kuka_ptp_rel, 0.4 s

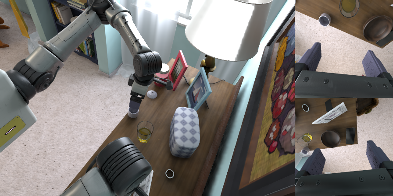R joints 107 0 -83 66 -77 103 -111, 541 82 1200, 0 0 -100, 0 -100 0, 94. L joints -17 115 22 117 118 -86 48, 385 408 1122, -11 -4 -99, 26 -97 1, 94. Torso joints 320. Camera 606 -12 1707, -25 58 -78, 86 50 9

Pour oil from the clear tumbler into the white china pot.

L: PTP_REL {A1 -2.97, A2 2.09, A3 -1.17, A4 -5.36, A5 6.76, A6 -0.25, A7 8.13}
